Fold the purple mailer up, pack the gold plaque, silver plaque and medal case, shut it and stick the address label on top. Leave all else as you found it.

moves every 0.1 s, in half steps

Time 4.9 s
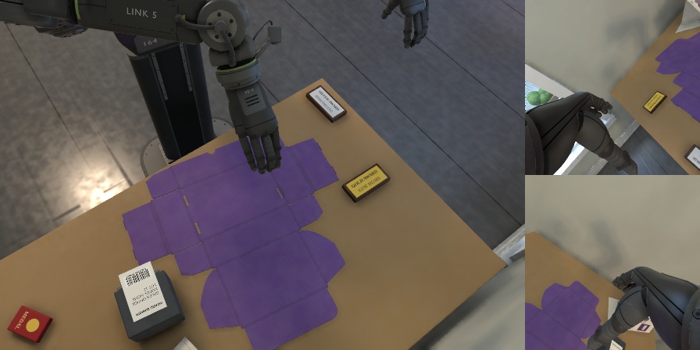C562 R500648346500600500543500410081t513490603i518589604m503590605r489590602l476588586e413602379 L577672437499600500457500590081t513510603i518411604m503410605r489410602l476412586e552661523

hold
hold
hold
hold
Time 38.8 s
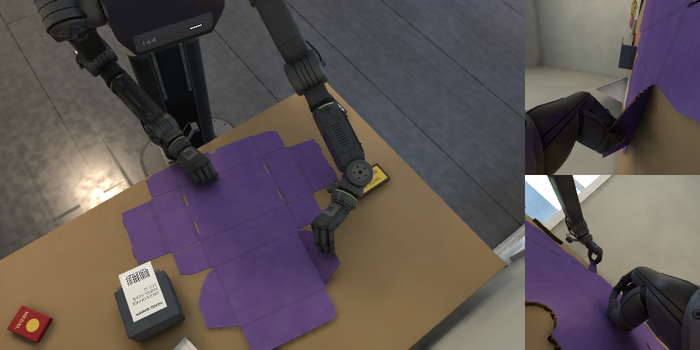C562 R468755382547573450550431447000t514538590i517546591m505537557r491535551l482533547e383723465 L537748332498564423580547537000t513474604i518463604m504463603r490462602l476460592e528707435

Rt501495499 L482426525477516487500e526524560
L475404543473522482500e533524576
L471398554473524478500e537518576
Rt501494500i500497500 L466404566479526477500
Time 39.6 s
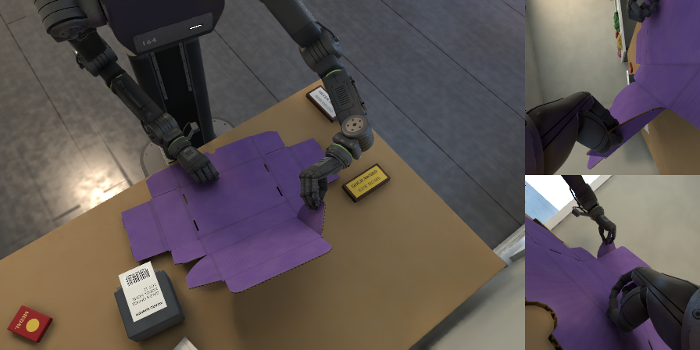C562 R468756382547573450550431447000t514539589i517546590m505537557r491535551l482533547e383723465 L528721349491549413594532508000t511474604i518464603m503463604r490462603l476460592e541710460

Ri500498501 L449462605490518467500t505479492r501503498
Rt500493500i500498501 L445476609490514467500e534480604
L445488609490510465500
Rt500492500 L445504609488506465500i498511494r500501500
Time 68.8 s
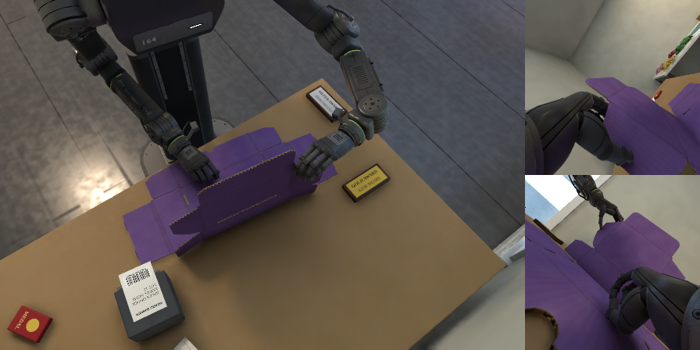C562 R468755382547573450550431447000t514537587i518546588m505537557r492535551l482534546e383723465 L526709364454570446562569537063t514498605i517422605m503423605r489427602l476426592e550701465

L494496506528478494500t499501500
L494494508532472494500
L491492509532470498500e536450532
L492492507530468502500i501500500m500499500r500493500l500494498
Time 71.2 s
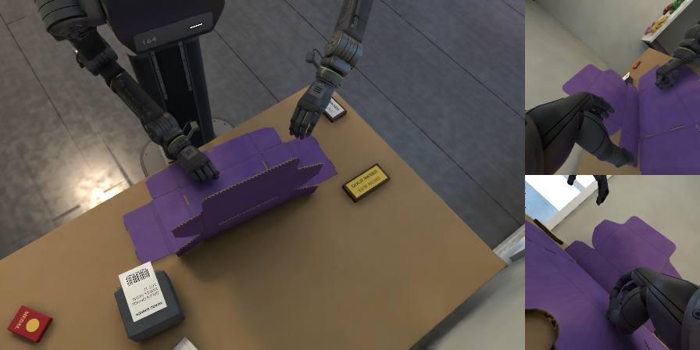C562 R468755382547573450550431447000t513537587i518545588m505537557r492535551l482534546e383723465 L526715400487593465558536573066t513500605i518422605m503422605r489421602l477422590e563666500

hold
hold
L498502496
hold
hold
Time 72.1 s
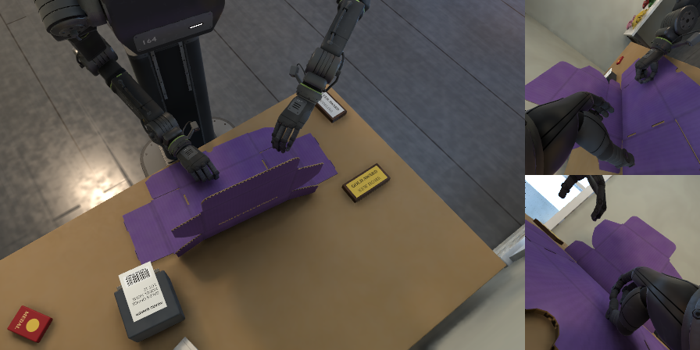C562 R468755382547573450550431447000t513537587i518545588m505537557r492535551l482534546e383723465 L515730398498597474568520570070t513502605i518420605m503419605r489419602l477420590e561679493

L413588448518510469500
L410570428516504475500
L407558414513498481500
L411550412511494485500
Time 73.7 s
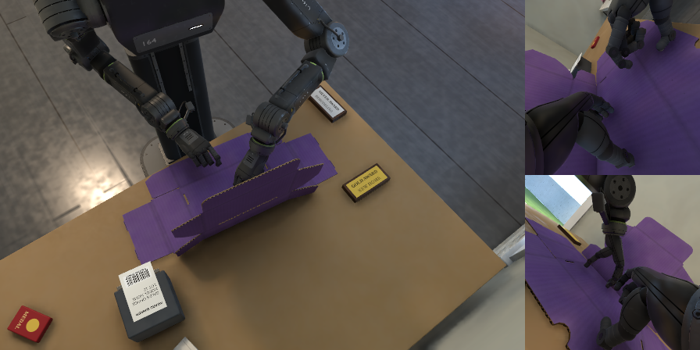C562 R466751394536587466564450441031t513510591i514570592m505537562r492535554l482534548e378721468 L493754379515598486570500571070t513502605i518420605m503419605r489419602l477418589e544708463

R483494545528494530500t501501499i499498499l500500501e490498495 L494532496
R483494545528494530500l500500501e487506483 L494522498
R483496543526494528500t500501500r500499501e488510475
R486504535523496523500i500499500e489510477 Li501498501
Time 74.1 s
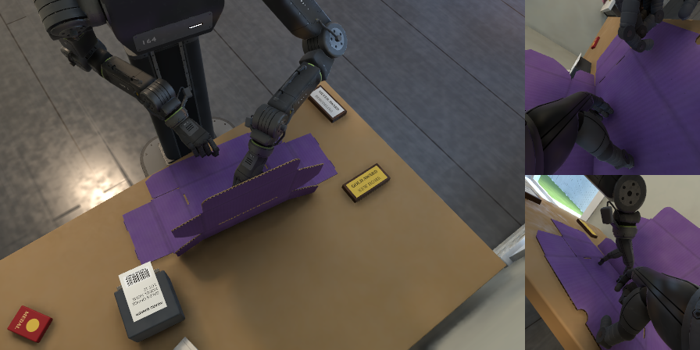C562 R463750402521596481573472438028t513512590i514568592m505537563r492534555l482534549e376721467 L492755379514598484570501571070t512503604i516422605m503419605r489419602l477418589e543709463

R488514527517498517500t500501500e489506483 Li502497501
R491522521511500513500l501499501e489504487
R491524519509500511500i499499500e487502491 Li503495499
R491524519507500508500t500501500i499498500e487502491
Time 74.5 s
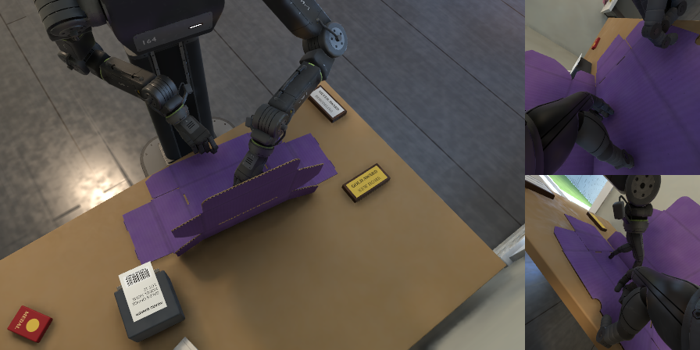C562 R461753407513598488575482436027t513512590i513567592m505537563r492534556l482533549e374721465 L492755379514598484570502571070t512503604i516422606m503419605r489419602l477418589e543709464

R491522517507500508500e489500491 Lt502499500i504494499
R493516512 L500520498504500498500
Li504494499
L500520498i505493499
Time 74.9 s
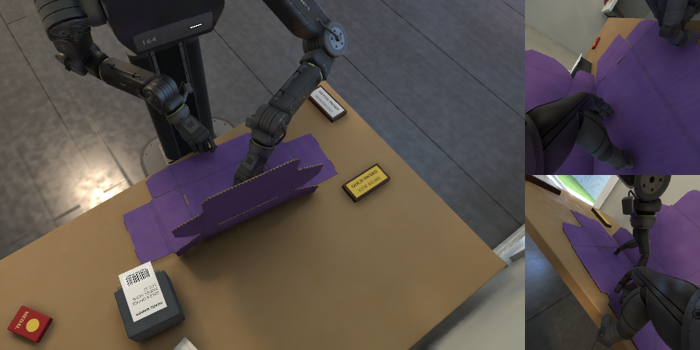C562 R460756409510599490575486436025t513513590i513565592m505537563r492534556l482533550e372721464 L493755379513598484570502571070t512503604i517422605m503419605r489419602l477418589e543709463

R500502498502500500500
Lt502498500i505492499
hold
R494502494 Lt502498501
R487504487502498500500e479504479 Li505492499
R483508485e472506468
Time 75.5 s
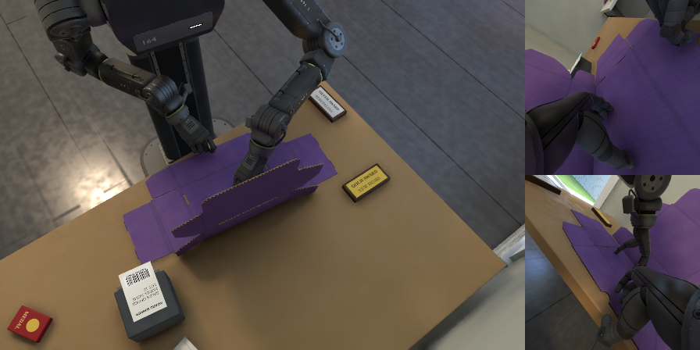C562 R459756409510599491575486436025t513513590i513565592m505537563r492534556l482533550e371721463 L492755379514598484570501571074t512504604i519416605m503419605r489419602l477418589e543709463

R489514487e474506464 L500518500502500498500t502497501i503497499
R497516492e484504475 Lt501497501i501498500
R500512494 Lt501493501i499503501m500502500
Lt501488501i499506501m500503500
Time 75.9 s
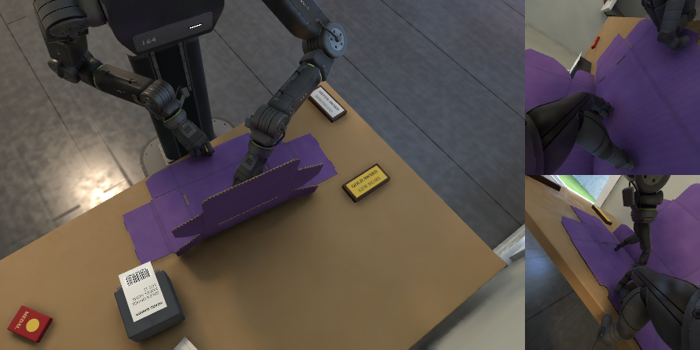C562 R458758408510599492576487436025t513513590i513565592m505537563r492534556l482533550e368722458 L492755379514598484570501571073t512503605i518416606m503419605r489419602l477418589e543709463

Lt501483501i499509501m500504500
hold
Lt502485501
Lt503488501i500508501m500499500
Lt503492501i500506501
R502502496 Lt503494501i500505501m500498500
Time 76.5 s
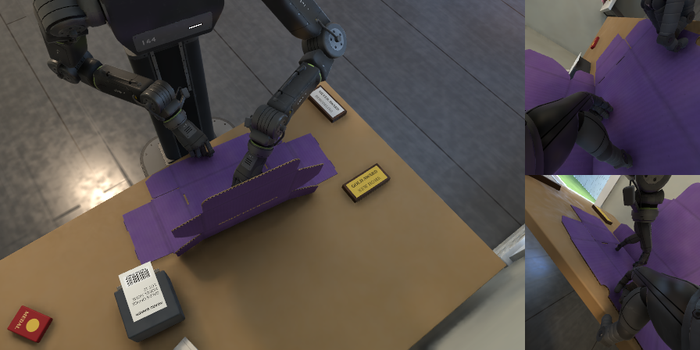C562 R458758407510599492576487436025t513513590i513565592m505537563r492534556l482533550e368722458 L492755379514598485570501571070t510502604i517416605m503422605r489419602l477418589e543709463

R502502494 Lt503496501i500504501m500498500
Lt503497501
R502502496 Lt503498500
Lt503496501
Lt503494501i500504501
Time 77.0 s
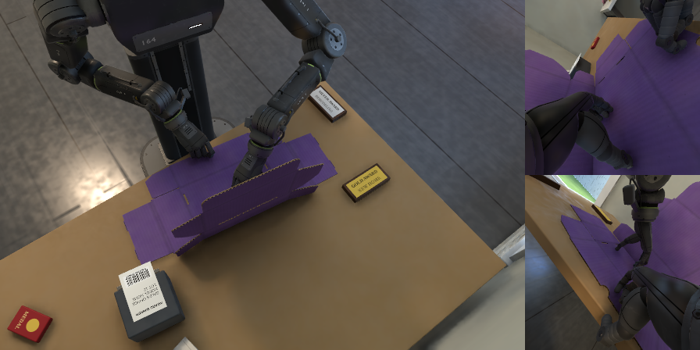C562 R458759407510599492576487436025t513513590i513565592m505537563r492534556l482533550e369723457 L492755379514598484571501571071t510502605i517416605m503421605r489419602l477418589e543709463

Lt503496501
Lt503495501
hold
R498500502 Lt503494501
R498500502498502500500
Li500505501
hold
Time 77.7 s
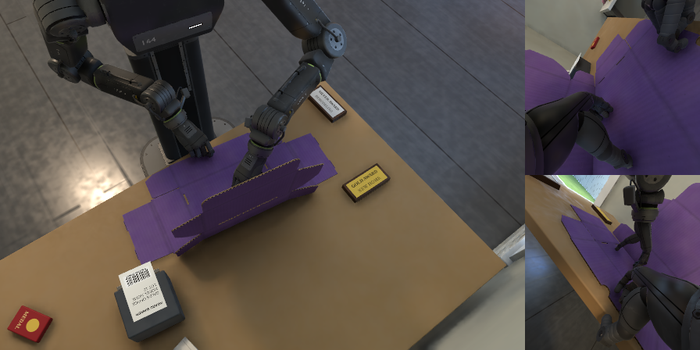C562 R458759407510599491575486436025t513513590i513565592m505537563r492534556l482533550e368722458 L492755379514598484571501571071t510502605i517416605m503421605r489419602l477418589e543709463

hold
R500504498502498498500
R500506498
hold
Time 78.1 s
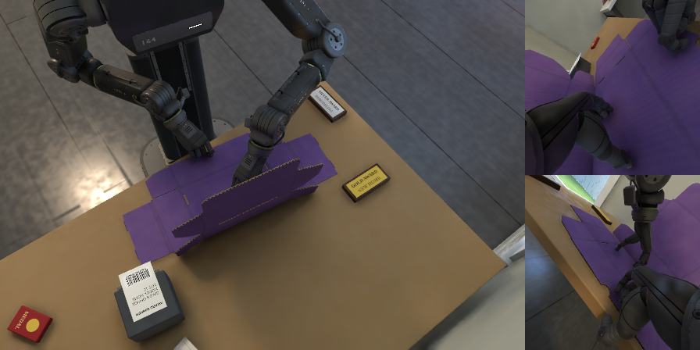C562 R458759408511599491576486436025t513513590i513565592m505537563r492534556l482533550e368722458 L492755379514598484571501571071t510502605i517416605m503421605r489419602l477418589e543709463

hold
hold
R500504498
R500506498i500501500
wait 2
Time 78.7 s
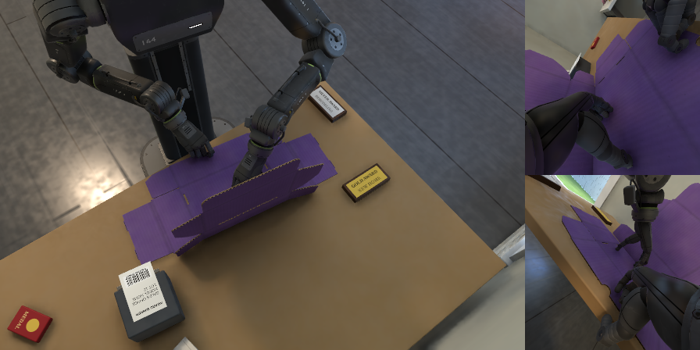C562 R458759408512599491576485436025t513513590i513565591m505537563r492534556l482533550e368722458 L492755379514598484571501571071t510502605i517416605m503421605r489419602l477418589e543709463

hold
R504504492
R507504488i500500501
R509504483
R509504483
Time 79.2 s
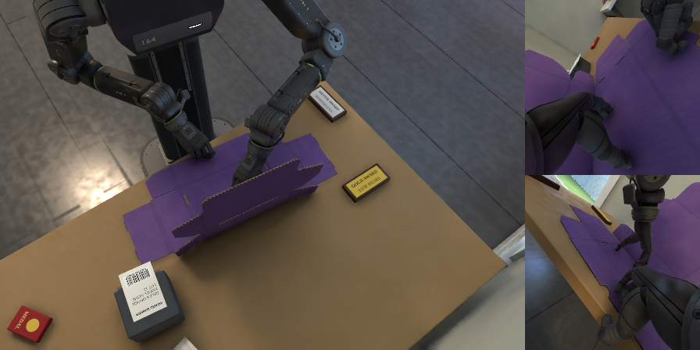C562 R459759407512599491576485436025t513513590i514564590m505537563r492534556l482533550e369723457 L492755379514598484571501571071t510502605i517416605m503421605r489419602l477418589e543709463

Ri499503502
R505506488
Ri499503502
Rt498503499
Rt498504499i499504502
hold
R502506492t498505499
R502506496
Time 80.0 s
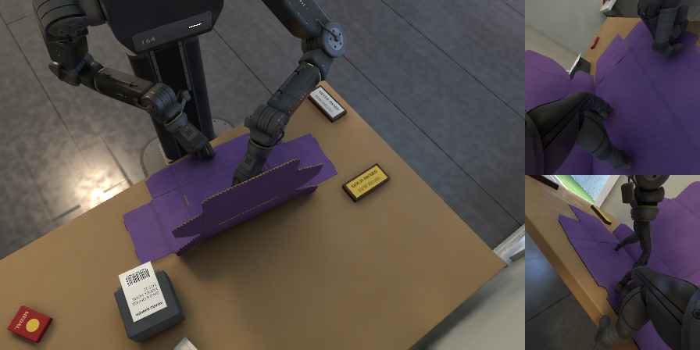C562 R459759406512599491576486436027t515511591i513564591m505537563r492534556l482533550e369723456 L492755379514598484570501571071t509502604i516416605m503421605r489419602l477418589e543709463

R500506498t497506498i499504502
Ri499504502 Lt503495501
Ri499504502
Lt503494501i501505501
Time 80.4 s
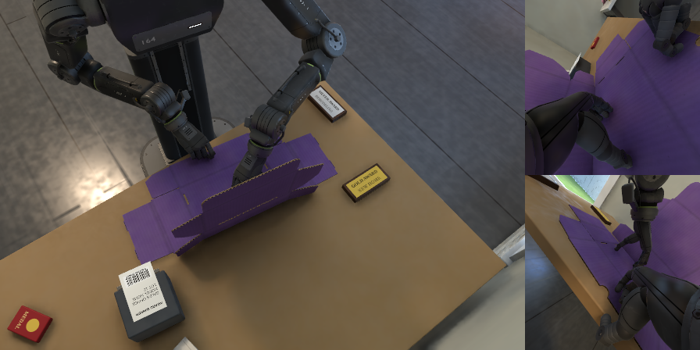C562 R458759406512599491576485436026t514513591i513566591m505537563r492534556l482533550e368723457 L492755379514598484570501571071t510502604i517416605m503421605r489419602l477418589e543709463

Rt498504498
Ri499502502
R504506494
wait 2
Ri499501502
R502504496t498504497
R504502494
R504498494i500500502
R504496492t499503498
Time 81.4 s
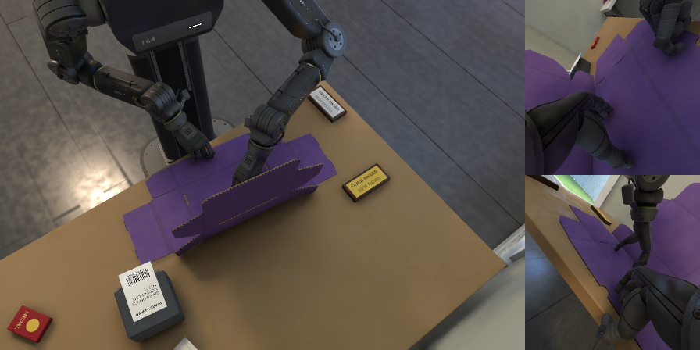C562 R458759407512599491576485436025t514514590i513567592m505537563r492534556l482533550e368723457 L492755379514598484570501571071t510502604i517416605m503421605r489419602l477418589e543709463

R504494492t499502498
R504492492
R507488490
R507486490t499502497i500499498
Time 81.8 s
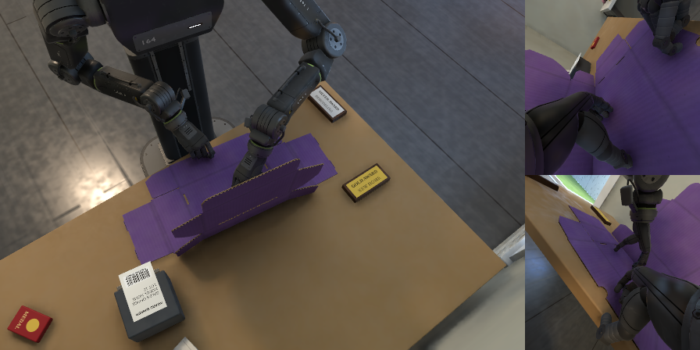C562 R459758406512599491576486436024t514515589i513567593m505537563r492534556l482533550e369723457 L492755379514598484570501571071t510502605i517416605m503421605r489419602l477418589e543709463

R504486492498500498500t500499500
R502486494496500496500t501497502
R502486494496500496500
R502484492496498496500t500498501
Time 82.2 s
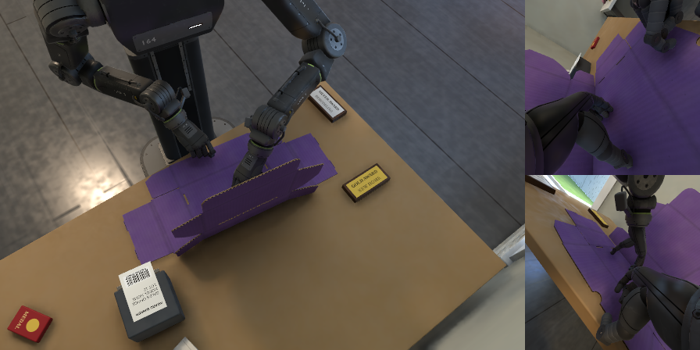C562 R459755405513599490575483436025t514514590i513566591m505537563r492534556l482533550e369723456 L492755379514598484570501571071t510502605i517416605m503421605r489419602l477418589e543709463

R504482492496496494500
R505480490494494494500t499500500
R505480490494494494500
R507478488495492492500
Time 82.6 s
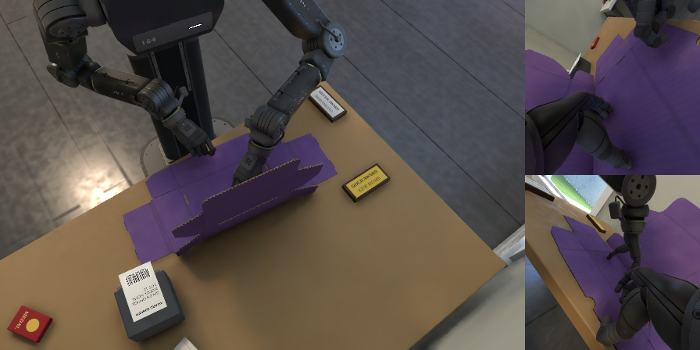C562 R460752404516598488576479439025t513513590i513566591m505537563r492534556l482533550e368723455 L492755379514598484570501571071t510502605i517416605m503421605r489419602l477418589e543709463

R509476485495490492500
R509474483493490490500
R509476485495490492500
R507484488496492494500
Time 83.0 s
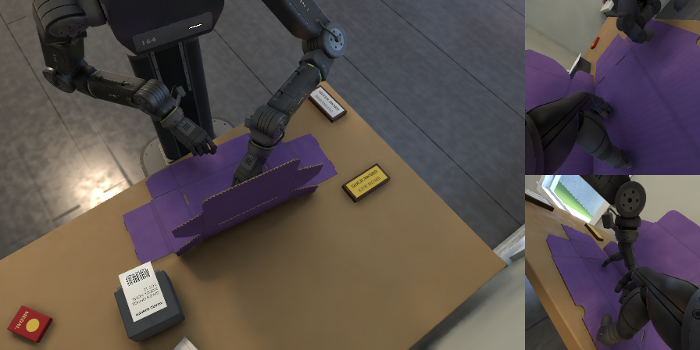C562 R462748402522596485578473444025t513513590i513566591m505537563r492534556l482533550e366724450 L492755379514598484570501571071t510502605i517416605m503421605r489419602l477418589e543709463

hold
hold
hold
R484486525502508504500
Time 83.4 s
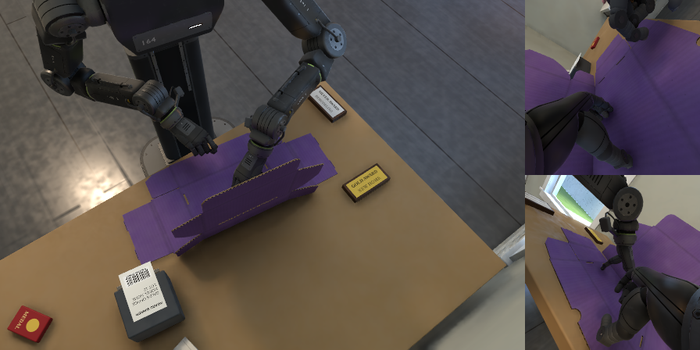C562 R462746401524596484579471446025t513513590i513566591m505537563r492534556l482533550e365724448 L492755379514598484570501571071t510502605i517416605m503421605r489419602l477418589e543709463

R471478548505516508500
R471498550507518512500
R480530533509514515500
R489554519511508515500
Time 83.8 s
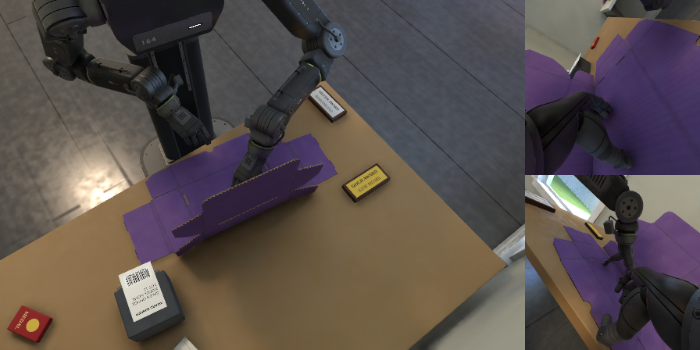C562 R458746408518597486576477439025t513513590i513566591m505537563r492534556l482533550e365720459 L492755379514598484570501571071t510502604i517416605m503421605r489419602l477418589e543709463

R493558512511506515500 Lt503495501i501504501
R496542508
hold
R500508500502500502500
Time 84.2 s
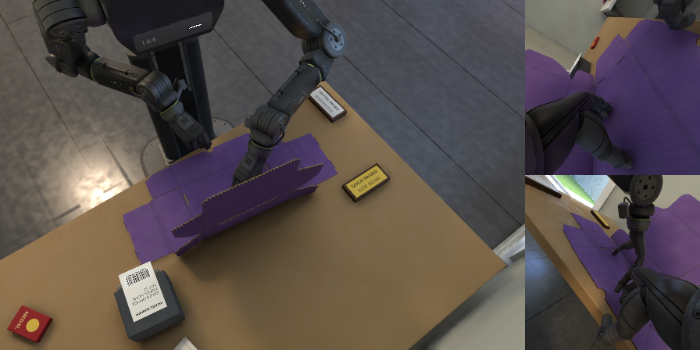C562 R456753410511599490575485436025t513513590i513566591m505537563r492534556l482533550e367720462 L492755379514598484570501571071t510502605i517416605m503421605r489419602l477418589e543709463

hold
R500502498502500500500
hold
Li500505501
R500504494
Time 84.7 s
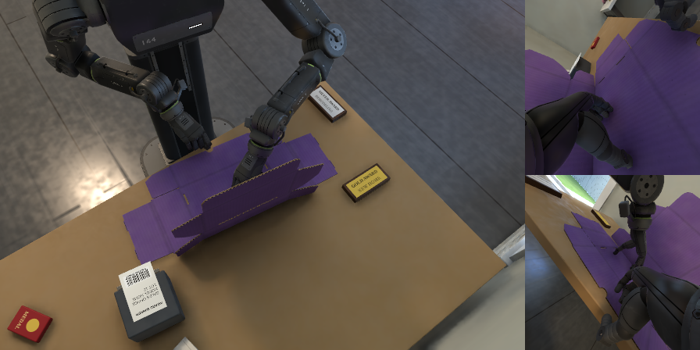C562 R456754411511599491575486436025t513513590i513566591m505537563r492534556l482533550e367720462 L492755379514598484570501571071t510502605i517416605m503421605r489419602l477418589e543709463

R502508492
R505514490
R505516488
R505518488
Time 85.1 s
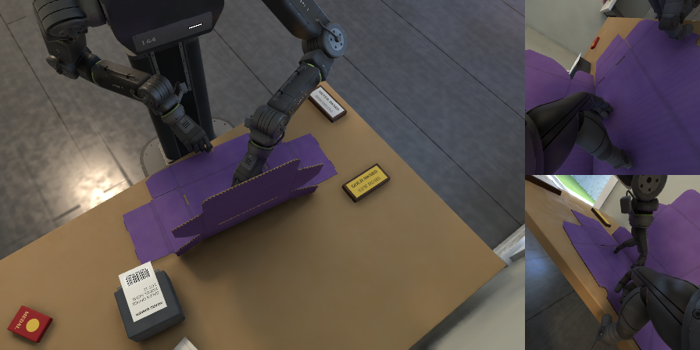C562 R457756409511599491575486436025t513513590i513566591m505537563r492534556l482533550e367721460 L492755379514598484570501571071t510502605i517416605m503421605r489419602l477418589e543709463

R505520490
R502518494
R502510496502500500500
hold
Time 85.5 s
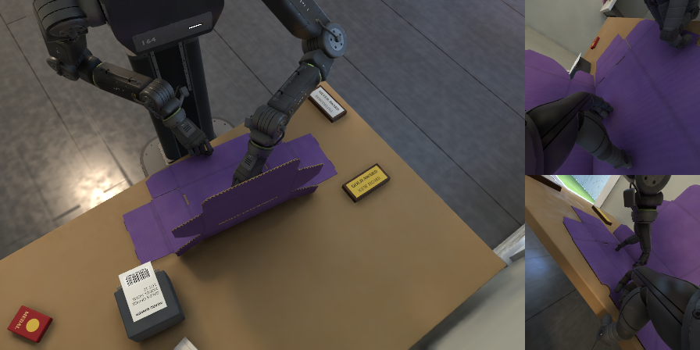C562 R457758409511599491575486436025t513513590i513566591m505537563r492534556l482533550e368721460 L492755379514598484570501571071t510502605i517416605m503421605r489419602l477418589e543709463

hold
hold
R500502498
R502504498
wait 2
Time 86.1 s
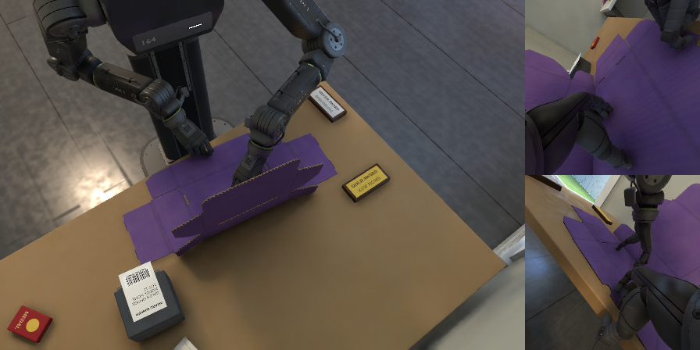C562 R457759409511599491576486436025t513513590i513566591m505537563r492534556l482533550e368721459 L492755379514598484570501571071t510502605i517417605m503421605r489419602l477418589e543709463

hold
R500502498498500502500
hold
hold
hold
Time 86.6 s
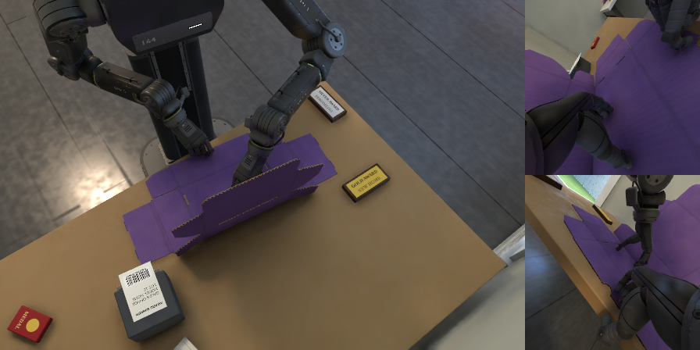C562 R457759409510599490576486436025t513513590i513566591m505537563r492534556l482533550e368721460 L492755379514598484570501571071t510502605i517417605m503421605r489419602l477418589e543709463

R500504498
R500506498502500498500
hold
hold
hold
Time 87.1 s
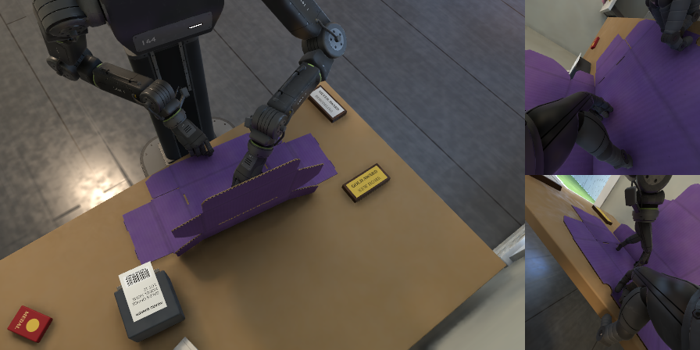C562 R457759409511599491575486436025t513513590i513566591m505537563r492534556l482533550e368721460 L492755379514598484570501571071t510502605i517416605m503421605r489419602l477418589e543709463

R502504492i500499501
R505504486
R507504482
R507504480
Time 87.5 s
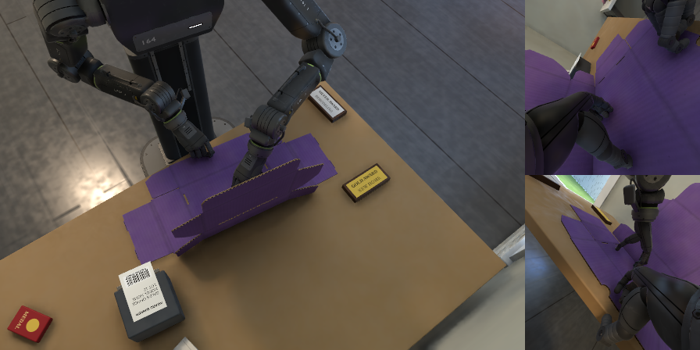C562 R458759407511599491576485436024t513513590i514563591m505537563r492534556l482533550e368722458 L492755379514598484570501571071t510502605i517416605m503421605r489419602l477418589e543709463

R507506484i499502501
Ri499503502
Ri499504502
hold
Ri499505502
hold
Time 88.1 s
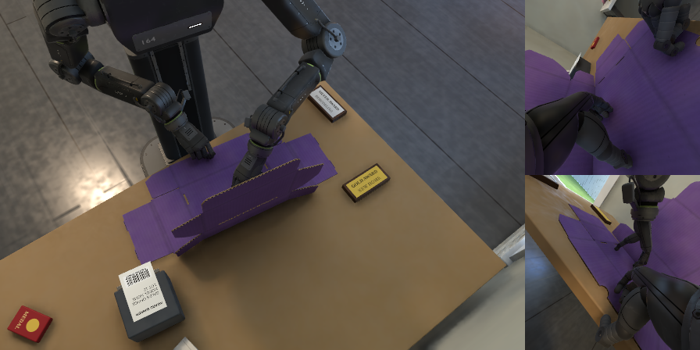C562 R459759406511599491576486436026t514512591i514564591m505537563r492534556l482533550e369723457 L492755379514598484570501571071t510502605i517416605m503421605r489419602l477418589e543709463

R502506494t499502499i499505502
Ri499505502
hold
R502504494t499503499
R502502496
R502500494
R502496494i499504502
R502494492
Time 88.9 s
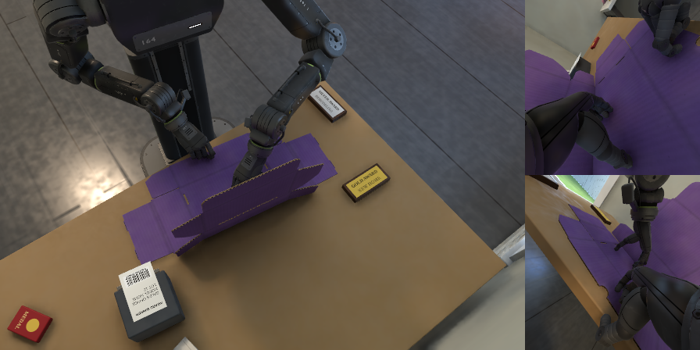C562 R458759406511599491576486436027t514513591i513568592m505537563r492534556l482533550e369723457 L492755379514598484570501571071t510502605i517416605m503421605r489419602l477418589e543709463

R504492492
R504490492t498503498i500499499
R504488492i501497498
R504486492498500498500t498504498i501496499
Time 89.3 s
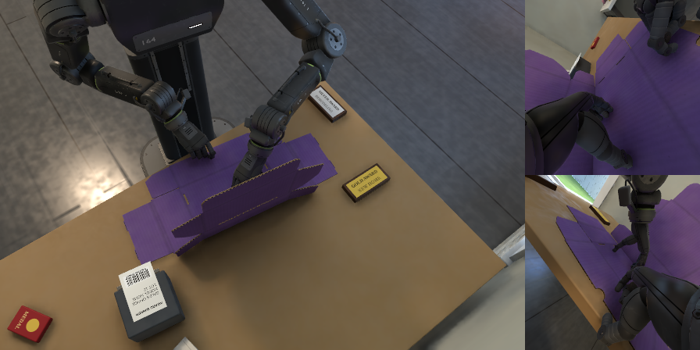C562 R459757405511599491575486436024t513515589i513567592m505537563r492534556l482533550e370723457 L492755379514598484570501571071t510502605i517416605m503421605r489419602l477418589e543709463

R502486494496500498500t500499500i500498499
R502486494496500496500t501498501i500499500
R502486492496500496500
R504484492496498494500
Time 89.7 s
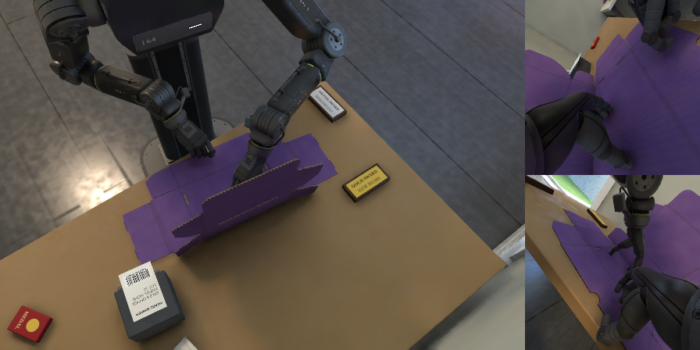C562 R459754405513598489575482436025t513513590i513566592m505537563r492534556l482533550e369723457 L492755379514598484570501571071t510502605i517417605m503421605r489419602l477418589e543709463

R505482490494496494500
R505480490494494494500
R507478488494492494500
R507476486495492492500
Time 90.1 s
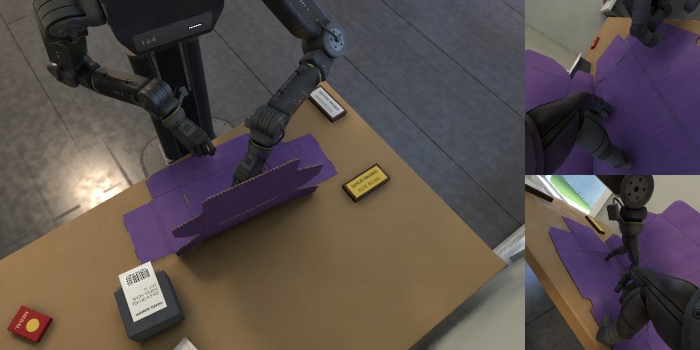C562 R460751403517598486576478439025t513513590i513566592m505537563r492534556l482533550e368723455 L492755379514598484570501571071t510502605i517416605m503421605r489419602l477418589e543709463

R509474485495490492500
R509474483495490490500
R507480486495490492500
R505488490
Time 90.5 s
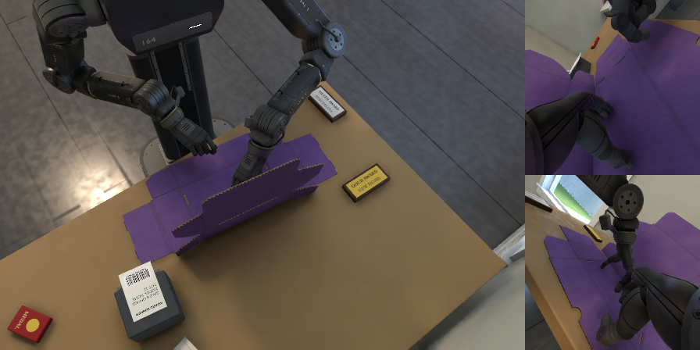C562 R462746401524596484579471445025t513513590i513566592m505537563r492534556l482533550e366724450 L492755379514598484570501571071t510502605i517417605m503421605r489419602l477418589e543709463

hold
hold
hold
R486488527504508506500
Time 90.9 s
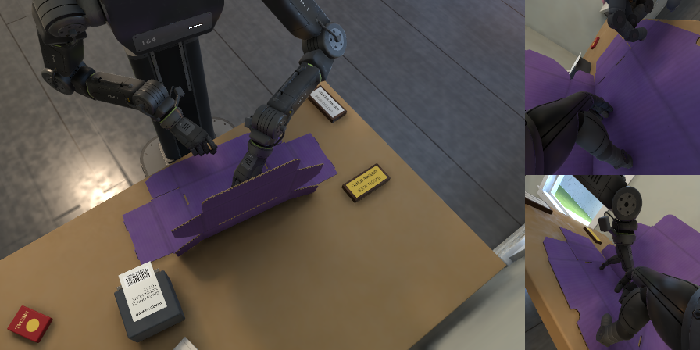C562 R462746401524596483579471446025t513513590i513566592m505537563r492534556l482533550e366724449 L492755379514598484570501571071t510502605i517417605m503421605r489419602l477418589e543709463

R473480550507514510500
R473500552509514513500
R482530535511512515500
R489554519511508515500 Lt503494501
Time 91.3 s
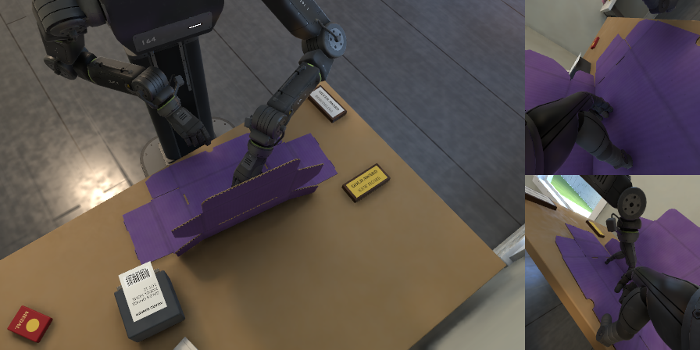C562 R458747409516598487576479438025t513513590i513566592m505537563r492534556l482533550e366721460 L492755379514598484570501571071t510502605i517416605m503421605r489419602l477418589e543709463

R493558512511506513500
R494542508507504510500
hold
R500508500502500502500
